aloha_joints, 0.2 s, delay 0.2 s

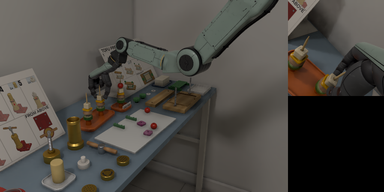R joints 15 33 64 17 -64 -30, 772 -104 108, 0 0 -100, 98 21 0, 16, tips 19 32 148, 20 80 150, 9 54 77, -14 52 68. Torso joints 720. Camera 38 876 577, 43 -83 -36, -89 -46 0
[0.253, 0.571, 1.124, 0.304, -1.122, -0.520, 0.14, 0.019, 0.032, 0.148, 0.020, 0.080, 0.150, 0.009, 0.054, 0.077, -0.014, 0.052, 0.068, 0.720]

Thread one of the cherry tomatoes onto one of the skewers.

[0.273, 0.569, 1.177, 0.295, -1.170, -0.498, 0.22, 0.020, 0.024, 0.148, 0.019, 0.088, 0.150, 0.008, 0.053, 0.086, -0.014, 0.049, 0.079, 0.720]
